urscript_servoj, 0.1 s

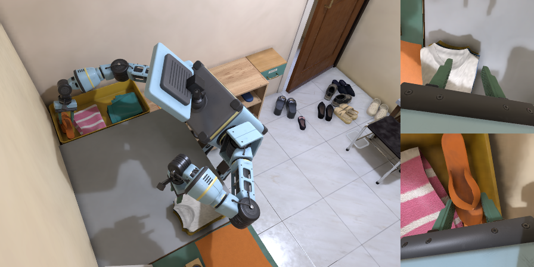R joints 128 51 -104 45 114 -67 -95, 681 -519 363, 31 20 -93, 95 -13 29, 50. L joints 134 59 -72 125 100 -107 58, 432 271 515, 14 5 -99, -15 -99 -7, 56. Torso joints 275. Base. Camera 715 795 1754, -36 -48 -80, -83 56 4
servoj([2.2393, 0.8929, -1.8122, 0.7825, 1.9963, -1.1736, -1.6640]) # right
rq_move(140) # right
servoj([2.3366, 1.0318, -1.2645, 2.1892, 1.7467, -1.8728, 1.0209]) # left
rq_move(125) # left
set_torso([0.275])
set_base([0.000, 0.000, 0.0000])

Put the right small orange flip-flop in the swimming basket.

servoj([2.1987, 0.8732, -1.7979, 0.7483, 2.0015, -1.1617, -1.6825]) # right
rq_move(152) # right
servoj([2.3363, 1.0322, -1.2646, 2.1889, 1.7463, -1.8724, 1.0201]) # left
set_base([0.000, 0.000, 0.0002])
